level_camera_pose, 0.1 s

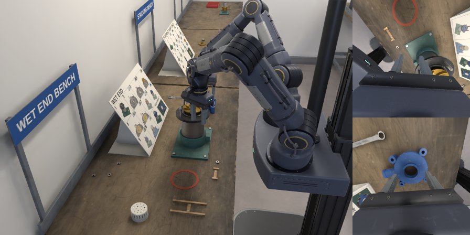R 128 808 1543, 0 100 0, 96 0 -28, 76. L 68 685 1108, 0 100 0, -73 0 68, 42. Base. Camera 888, -2 52 85, 100 3 0
R532702636500600500596500472076 L517671527500600500427500568042 B500500500

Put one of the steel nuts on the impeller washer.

L522683520500600500407500536042
